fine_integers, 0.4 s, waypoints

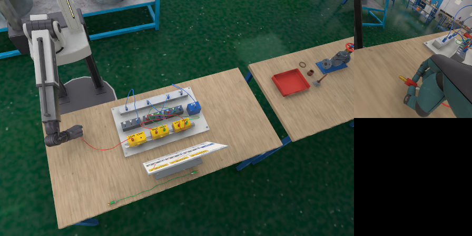R 571 -13 830, -21 -5 -98, -37 93 3, 0, tips 18 35 104, 19 58 104, 7 33 73, -8 29 67, -17 31 59. Base. Camera 1285 266 2276, -37 23 -90, 36 93 9
57148,-1308,82981,5568,-28719,108,0,1815,3476,10390,1934,5822,10378,698,3291,7271,-786,2862,6731,-1661,3089,5866,0,0,0

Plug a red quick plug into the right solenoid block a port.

58444,4899,87132,6755,-30887,-1045,57,1747,3642,10191,1911,5524,10284,699,3302,7207,-790,2914,6567,-1578,3026,5995,1,-8,1
